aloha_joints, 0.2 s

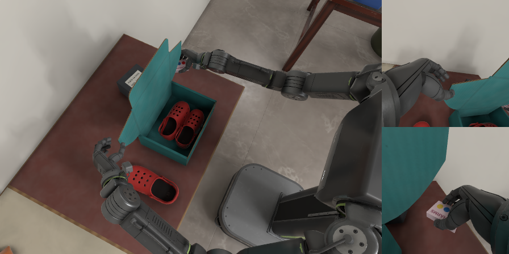R joints 29 15 -18 71 -1 -42 72, 695 -227 74, 48 36 -80, 75 -65 16, 43, tips 14 11 105, 18 66 105, 3 68 105, -11 66 103, -23 65 92. L joints 41 36 -23 78 76 -50 36, 669 214 250, 16 -83 -53, -98 -19 0, 28, tips 13 -19 104, 18 -60 105, 3 -60 105, -10 -60 102, -23 -62 92. Torso joints 759. Base. Camera 405 340 966, 12 -36 -93, -89 -45 6
[0.722, 0.634, -0.399, 1.367, 1.322, -0.865, 0.633, 0.35, 0.013, -0.019, 0.104, 0.018, -0.060, 0.105, 0.003, -0.060, 0.105, -0.010, -0.060, 0.102, -0.023, -0.062, 0.092, 0.512, 0.269, -0.316, 1.241, -0.023, -0.741, 1.248, 0.54, 0.014, 0.011, 0.105, 0.018, 0.066, 0.105, 0.003, 0.068, 0.105, -0.011, 0.066, 0.103, -0.023, 0.065, 0.092, 0.759, 0.000, 0.000, 0.000]

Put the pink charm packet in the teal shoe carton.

[0.722, 0.634, -0.399, 1.366, 1.322, -0.863, 0.632, 0.36, 0.013, -0.018, 0.104, 0.018, -0.060, 0.105, 0.003, -0.059, 0.105, -0.010, -0.060, 0.102, -0.023, -0.062, 0.092, 0.386, 0.403, -0.319, 1.591, 0.183, -0.905, 1.162, 0.35, 0.013, 0.023, 0.103, 0.018, 0.060, 0.104, 0.004, 0.058, 0.103, -0.011, 0.065, 0.103, -0.023, 0.061, 0.092, 0.760, 0.000, 0.000, 0.000]
